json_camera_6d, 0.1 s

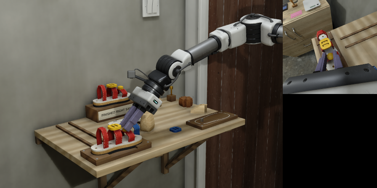R -47 96 1198, -60 80 -9, -44 -23 87, 21. Base. Camera 1328, -3 -96 -27
{"arm": {"position": [-0.047, 0.096, 1.198], "rotation": [-0.670, -0.558, -0.490, -0.444, -0.228, 0.867], "gripper": 0.021}, "base": [0.000, 0.000, 0.000]}

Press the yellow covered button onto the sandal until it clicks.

{"arm": {"position": [-0.047, 0.094, 1.198], "rotation": [-0.671, -0.555, -0.491, -0.445, -0.229, 0.866], "gripper": 0.000}, "base": [0.000, 0.000, 0.000]}
